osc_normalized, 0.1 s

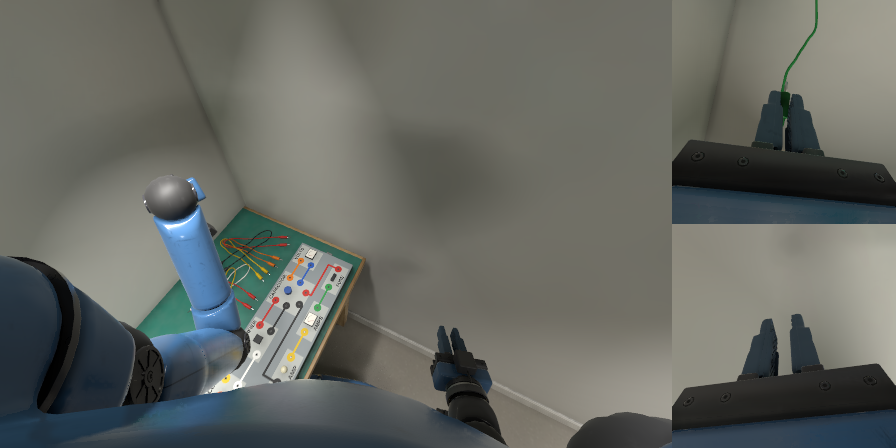R 284 -216 281, 87 0 -49, 0 100 0, 18. L 461 445 430, 51 53 -68, -72 70 0, 10. Base. Camera 101 11 926, 57 9 -82, 16 -99 0

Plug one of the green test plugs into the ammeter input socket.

[0.000, 0.000, 0.000, 0.000, 0.000, 0.000, 0.61, 0.000, 0.000, 0.000, 0.000, 0.000, 0.000, 1.00, 0.000, 0.000, 0.000]
